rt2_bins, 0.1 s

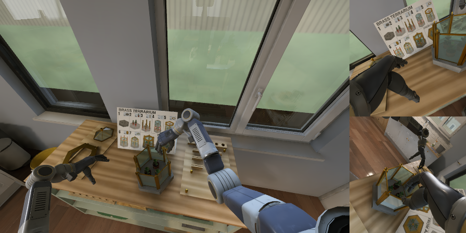R 519 10 212, -6 12 -99, -20 97 13, 20, tips 15 29 124, 24 64 125, 6 64 125, -10 40 64, -22 40 58. L 486 355 133, 1 -33 -95, -94 31 -12, 96, tips 15 12 123, 21 -106 124, 4 -106 125, -13 -107 122, -28 -104 102. Base. Camera 118 -6 802, 75 -7 -66, -9 -100 0

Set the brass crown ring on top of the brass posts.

0 127 133 132 127 129 115 201 128 128 128 128 128 128 128 128 128 128 128 129 128 128 128 132 128 122 124 134 135 0 128 128 128 128 128 128 128 128 128 128 128 128 128 128 128 128 128 128
